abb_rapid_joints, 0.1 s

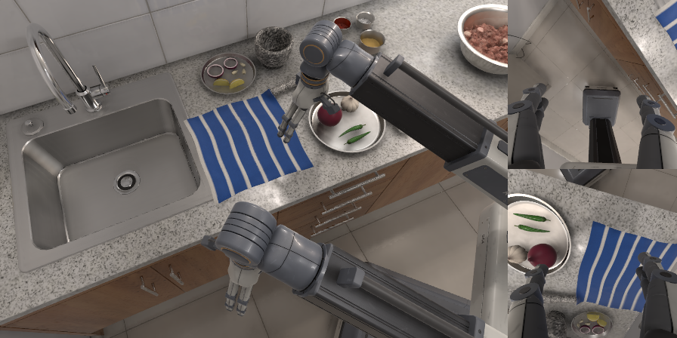R joints 8 107 220 0 -107 -70, 657 -261 154, 0 0 -100, 48 88 0, 126, tips 0 -75 146, 12 74 147, -12 74 147. L joints -3 110 209 0 -110 93, 642 144 180, 0 0 -100, 0 -100 0, 126, tips 0 75 145, 12 -74 147, -12 -74 147. Torso joints 582. Camera 578 261 858, 19 -43 -88, -93 -37 -1
T_ROB_R: MoveAbsJ [8.5,107.1,220.3,-0.2,-107.0,-70.1], vmax, fine, tool0;
T_ROB_R: g_MoveTo 126.1;
T_ROB_R: Set_thumb [0.0,-74.9,145.6];
T_ROB_R: Set_index [11.5,73.6,146.7];
T_ROB_R: Set_middle [-11.5,73.6,146.7];
T_ROB_L: MoveAbsJ [-2.5,109.9,208.8,0.0,-110.0,92.5], vmax, fine, tool0;
T_ROB_L: g_MoveTo 126.1;
T_ROB_L: Set_thumb [0.0,75.1,145.4];
T_ROB_L: Set_index [11.5,-74.1,146.5];
T_ROB_L: Set_middle [-11.5,-74.1,146.5];
Set_torso [581.6];

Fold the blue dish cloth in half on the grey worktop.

T_ROB_R: MoveAbsJ [5.0,104.1,237.3,-0.1,-104.2,-58.7], vmax, fine, tool0;
